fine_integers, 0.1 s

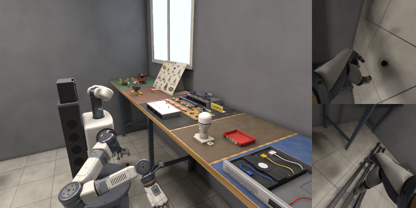R 213 -622 502, 0 0 -100, 26 -97 0, 96, tips 15 -12 123, 21 106 124, 4 106 125, -13 107 122, -28 104 102. L 296 436 129, 4 54 -84, -100 8 0, 34, tips 15 -13 124, 15 -80 125, 7 -44 74, -10 -40 66, -21 -39 60. Camera -48 -1210 1237, 38 87 -31, 91 -40 -3
21342,-62214,50195,-31141,-4053,-67,9600,1498,-1204,12307,2110,10566,12424,397,10633,12532,-1253,10669,12162,-2812,10437,10222,29586,43592,12927,-18128,19669,5339,3362,1519,-1301,12423,1502,-7971,12535,656,-4355,7447,-961,-4039,6578,-2139,-3928,5953

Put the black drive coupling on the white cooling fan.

21335,-62217,50168,-31143,-4050,-75,9600,1492,-1200,12307,2113,10562,12425,393,10631,12533,-1256,10666,12164,-2814,10435,10224,30653,43208,9436,-16879,19310,6046,2781,1514,-1573,12425,1479,-7490,12537,656,-4353,7364,-1061,-4039,6594,-2058,-3929,5971
